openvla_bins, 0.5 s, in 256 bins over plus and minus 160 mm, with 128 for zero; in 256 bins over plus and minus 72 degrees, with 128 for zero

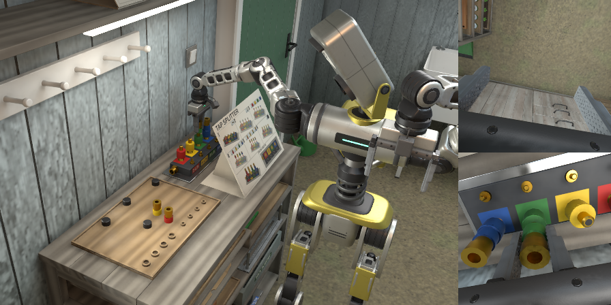R -128 -104 1948, -6 86 51, -44 43 -79, 30. L 366 54 1022, -6 86 51, 90 27 -35, 110. Base. Camera 1857, 6 -86 -51

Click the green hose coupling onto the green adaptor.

126 150 141 128 128 128 36 128 128 128 128 128 128 255 128 128 128
